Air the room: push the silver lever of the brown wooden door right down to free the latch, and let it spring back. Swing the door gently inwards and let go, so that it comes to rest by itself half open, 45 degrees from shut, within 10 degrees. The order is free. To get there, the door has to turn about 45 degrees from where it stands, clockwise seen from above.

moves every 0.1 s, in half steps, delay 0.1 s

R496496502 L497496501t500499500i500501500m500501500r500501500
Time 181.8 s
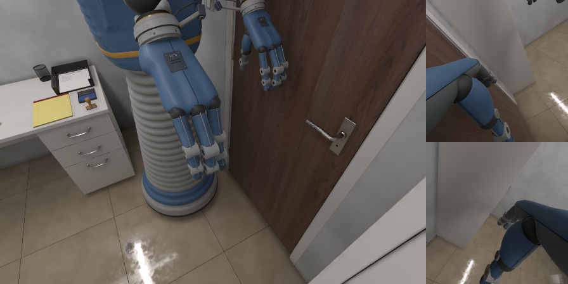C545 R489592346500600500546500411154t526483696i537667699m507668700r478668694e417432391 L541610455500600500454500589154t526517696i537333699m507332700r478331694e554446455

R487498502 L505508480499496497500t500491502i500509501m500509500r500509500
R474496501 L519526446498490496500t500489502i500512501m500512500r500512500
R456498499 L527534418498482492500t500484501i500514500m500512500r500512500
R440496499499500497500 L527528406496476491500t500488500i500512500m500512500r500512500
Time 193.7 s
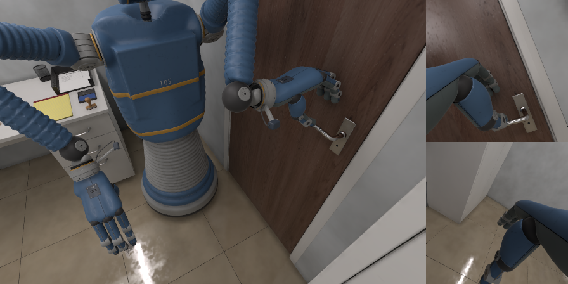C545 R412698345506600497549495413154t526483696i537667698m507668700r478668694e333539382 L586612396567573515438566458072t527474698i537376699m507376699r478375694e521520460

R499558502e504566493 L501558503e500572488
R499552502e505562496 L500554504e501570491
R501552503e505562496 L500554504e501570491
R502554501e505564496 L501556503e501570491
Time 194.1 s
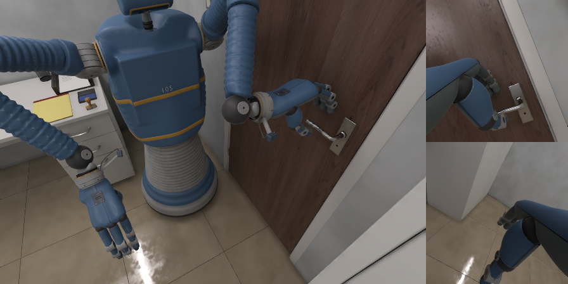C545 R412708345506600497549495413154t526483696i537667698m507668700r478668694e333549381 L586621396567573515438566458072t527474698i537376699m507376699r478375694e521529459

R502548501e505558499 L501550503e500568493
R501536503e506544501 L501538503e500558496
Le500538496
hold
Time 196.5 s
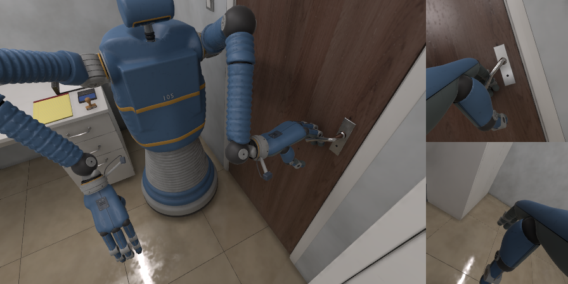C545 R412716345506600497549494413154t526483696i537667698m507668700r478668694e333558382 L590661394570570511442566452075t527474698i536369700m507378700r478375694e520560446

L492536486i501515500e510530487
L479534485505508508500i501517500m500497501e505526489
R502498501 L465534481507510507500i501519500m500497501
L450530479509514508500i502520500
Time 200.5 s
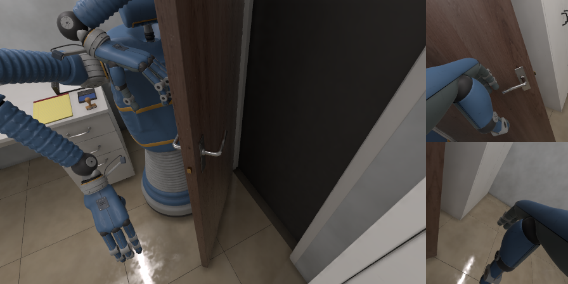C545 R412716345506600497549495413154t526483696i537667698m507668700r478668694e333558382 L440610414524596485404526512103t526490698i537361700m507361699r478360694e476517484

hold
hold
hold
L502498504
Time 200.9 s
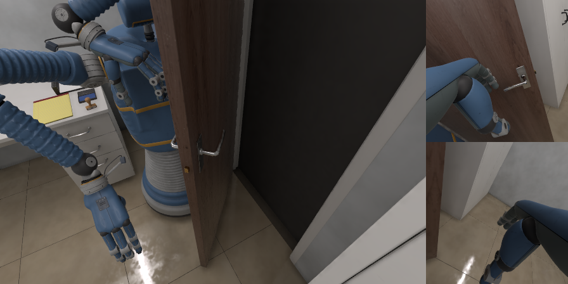C545 R412716345506600497549495413154t526483696i537667698m507668700r478668694e333558382 L437608416522596485404524511105t526491698i537360699m507359699r478359694e475516486

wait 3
L501496505
hold
L503496507
L501496505
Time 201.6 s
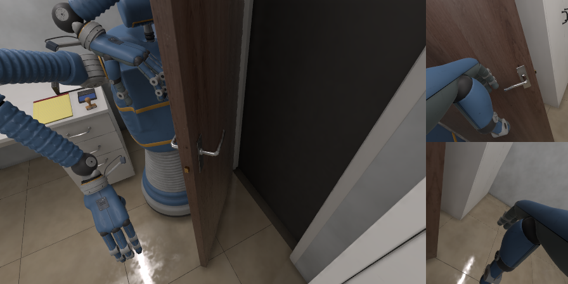C545 R412716345506600497549495413154t526483696i537667698m507668700r478668694e333558382 L438608416522596485403524511105t526491698i537359699m507359699r478359694e476516486

hold
hold
hold
hold
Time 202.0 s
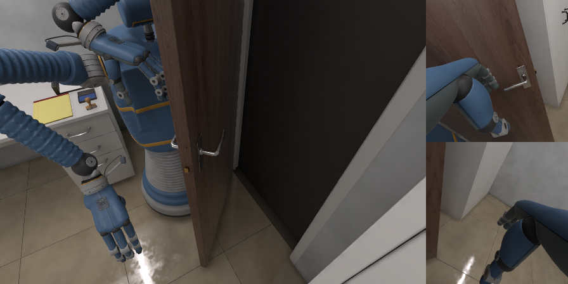C545 R412716345506600497549495413154t526483696i537667698m507668700r478668694e333558382 L438608417522596485403524511105t526491698i537359699m507359699r478359694e476516486

hold
hold
hold
hold
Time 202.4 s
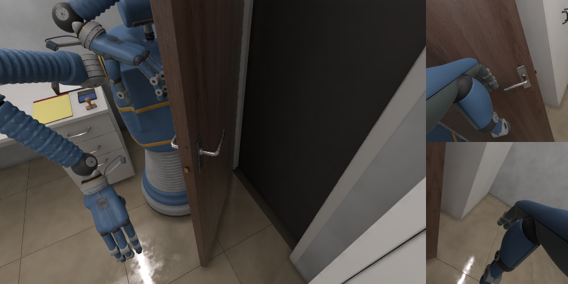C545 R412716345506600497549495413154t526483696i537667698m507668700r478668694e333558382 L438608417522596485403524511105t526491698i537359699m507359699r478359694e476516486

done
